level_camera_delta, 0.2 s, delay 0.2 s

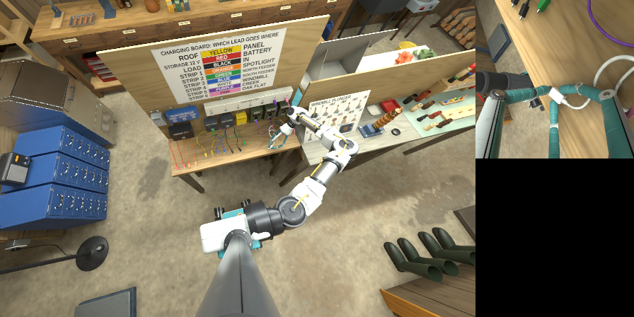R 234 1033 512, -50 79 -35, 65 61 46, 19, tips 0 -16 200, 14 7 199, -14 7 199. Base. Camera 1048, 0 93 37, 100 0 0

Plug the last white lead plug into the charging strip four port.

R504500504500500500505t500500500i501504500m499504500 B500500500
